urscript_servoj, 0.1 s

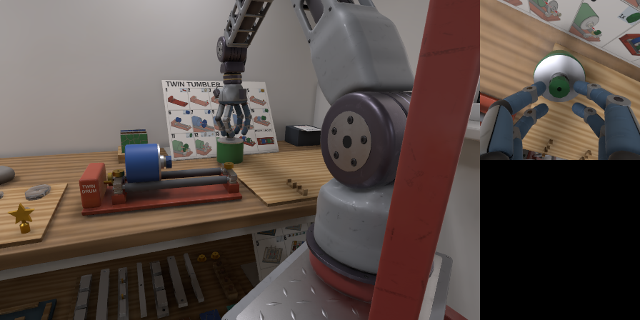R joints 29 34 91 -2 59 67, 799 -291 113, -7 0 -100, -8 -100 0, 39, tips 18 -27 147, 18 27 147, -18 26 147, -18 -26 147. Torso joints 382. Base. Camera 205 420 290, 60 -75 -28, -78 -63 3
servoj([0.5073, 0.5880, 1.5829, -0.0365, 1.0379, 1.1614])
rq_move(177)
set_thumb([0.018, -0.027, 0.147])
set_index([0.018, 0.027, 0.147])
set_middle([-0.018, 0.026, 0.147])
set_ring([-0.018, -0.026, 0.147])
set_torso([0.382])
set_base([0.000, 0.000, 0.0000])

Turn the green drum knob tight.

servoj([0.5085, 0.5887, 1.5812, -0.0613, 1.0219, 0.6850])
rq_move(178)
